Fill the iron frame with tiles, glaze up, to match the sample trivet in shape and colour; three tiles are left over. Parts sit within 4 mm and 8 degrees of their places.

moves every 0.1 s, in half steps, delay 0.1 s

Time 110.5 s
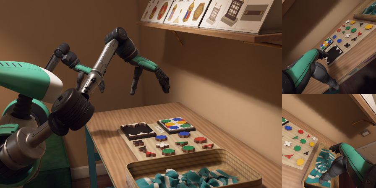C513 R502576596500600500599500515096t515488623i521606624m504606625r487607622l472604602e447570524 L435596698500600500401500486096t515512623i521394624m504394625r487393622l472396602e358607724

hold
R498490498 L498492500
R494472499500500498500e499486504 L494474499500500498500e506486501
R492454499e497472507 L494456499e507470503
R492442499e491458508 L495446497e504456501
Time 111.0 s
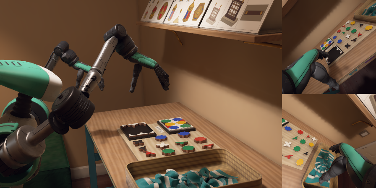C513 R502572596501600499599499515096t515488623i521606624m504606625r487607622l472604602e447569525 L435592698501600500401500486096t515512623i521394624m504394625r487393622l472396602e360606724

R498454498e491460508 L498454498e500456500
R502466500e493464505 L502464500e496460499
R508474501e494468503 L506472501e494462499
R508484501e494472499 L508482501e489466498
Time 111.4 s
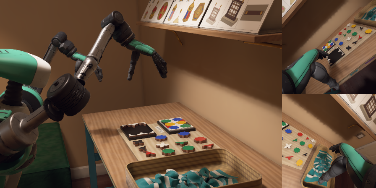C513 R501562596501600499599499515096t515488623i521606624m504606625r487607622l472604602e445560527 L434582698501600500401501486096t515512623i521394624m504394625r487393622l472396602e360596724

R506500501500500502500e500488498 L506496499500500502500e496486499
hold
hold
hold
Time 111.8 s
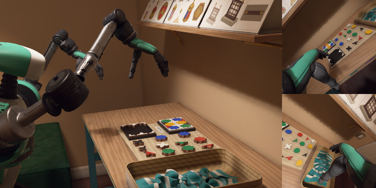C513 R502561596500600499599500515096t515488623i521606624m504606625r487607622l472604602e445556527 L435581698500600500401500486096t515512623i521394624m504394625r487393622l472396602e359592724

hold
B501500500
B505498502
B512494504
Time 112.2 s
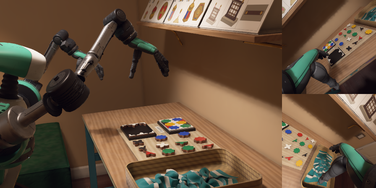C513 R502561596500600500599500515096t515488623i521606624m504606625r487607622l472604602e445556527 L435581698500600500401500486096t515512623i521394624m504394625r487393622l472396602e359592724

B520491506
B526488508
L506500499 B531486510
B534485511
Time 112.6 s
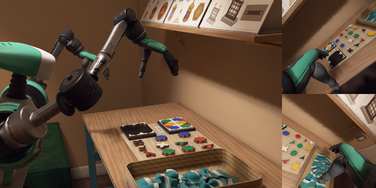C513 R513561596500600499599500517096t515488623i521606624m504606625r487607622l472604602e455556526 L443581697500600500401500484096t515512623i521394624m504394625r487393622l472396602e365592722

B535485512
B534485511
B531486510
B527488509
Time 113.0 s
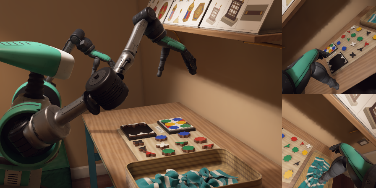C513 R528561598500600499598500520096t515488623i521606624m504606625r487607622l472604602e473556525 L456581696499600500402500480096t515512623i521394624m504394625r487393622l472396602e377592718

B521491507
B514494504
hold
hold
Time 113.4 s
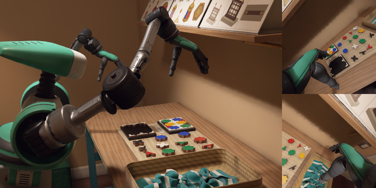C513 R537562598499600499598501522096t515488623i521606624m504606625r487607622l472604602e484556525 L463581695499600500402499479096t515512623i521394624m504394625r487393622l472396602e384592715

hold
hold
hold
hold
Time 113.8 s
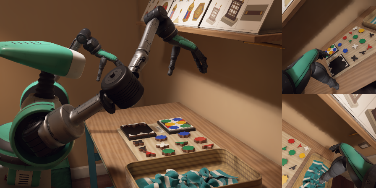C513 R536561598500600499598500522096t515488623i521606624m504606625r487607622l472604602e484556525 L462581695500600500402500479096t515512623i521394624m504394625r487393622l472396602e384592715

Li499500500m500505500r500501500
Li497500500m500529496r500518501l500505503
Li496500500m501553477r500547490l503533506
Li495500500m502551460r502562461l507560489
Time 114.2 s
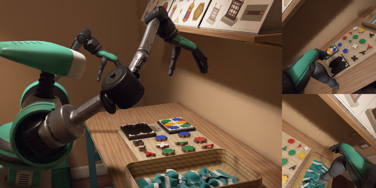C513 R536561598500600499598500522096t515488623i521606624m504606625r487607622l472604602e484556525 L462581695500600500402500479093t515512623i519394624m504414623r487406623l472400604e384592715

Lm502530456r503543450l507556460
Lr502516459l502528455
Lm500501490l501504471
Lm500500497l500499492
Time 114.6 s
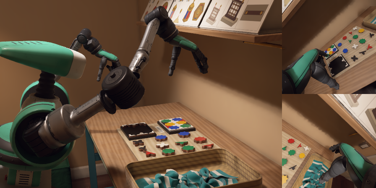C513 R536561598500600499598500522096t515488623i521606624m504606625r487607622l472604602e484556525 L462581695500600500402500479072t515512623i515395624m506456576r490460570l478462566e384592715

Lr500500498l501500498
Ll501500498
Lr500500499
L502502498t500497501i500509502l500500498
L509510494500498500500t500491502i500514502
L518522487500496500500t500489501i500516501
